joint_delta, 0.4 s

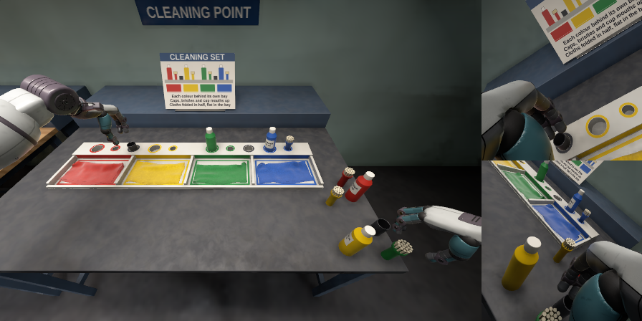R joints 133 124 -119 135 83 -54 -15, 370 -481 143, -1 0 -100, 90 44 0, 61, tips 22 17 153, 30 98 155, 5 98 155. L joints 75 68 -46 98 60 -66 30, 767 496 204, 0 0 -100, -100 -8 0, 56, tips 21 -20 153, 30 -96 154, 5 -96 155. Torso joints 473. Base. Head 0 46. Camera 200 0 635, 70 0 -72, 0 -100 0

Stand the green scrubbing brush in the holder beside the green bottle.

R504501483496490510496499t500500500i500501500m500500500 L501500501501500499500501t500501500i500500500m500500500 T499 B500500500 E500500
